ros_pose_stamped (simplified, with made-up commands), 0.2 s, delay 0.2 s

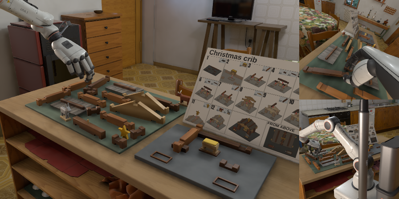R 754 -56 91, 27 -9 -96, -27 -96 1, 29, tips 21 41 177, 34 92 178, 9 91 178, -14 57 94, -30 55 84. Base. Camera -260 -804 502, 85 35 -39, 39 -92 1
pose: {position: {x: 0.7538, y: -0.0557, z: 0.0913}, orientation: {x: 0.981, y: -0.132, z: 0.140, w: 0.026}}
gripper: {position: 0.0290}
thumb: {thumb_x: 0.0212, thumb_y: 0.0412, thumb_z: 0.1767}
index: {index_x: 0.0341, index_y: 0.0916, index_z: 0.1781}
middle: {middle_x: 0.0092, middle_y: 0.0914, middle_z: 0.1783}
ring: {ring_x: -0.0139, ring_y: 0.0573, ring_z: 0.0942}
little: {little_x: -0.0300, little_y: 0.0553, little_z: 0.0842}
base: {forward: 0.0000, left: 0.0000, turn_left: 0.000}

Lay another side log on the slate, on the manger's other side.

pose: {position: {x: 0.7789, y: 0.0117, z: 0.0697}, orientation: {x: 0.978, y: -0.131, z: 0.159, w: 0.024}}
thumb: {thumb_x: 0.0211, thumb_y: 0.0408, thumb_z: 0.1767}
index: {index_x: 0.0341, index_y: 0.0920, index_z: 0.1781}
middle: {middle_x: 0.0092, middle_y: 0.0919, middle_z: 0.1783}
ring: {ring_x: -0.0139, ring_y: 0.0575, ring_z: 0.0942}
little: {little_x: -0.0300, little_y: 0.0553, little_z: 0.0843}
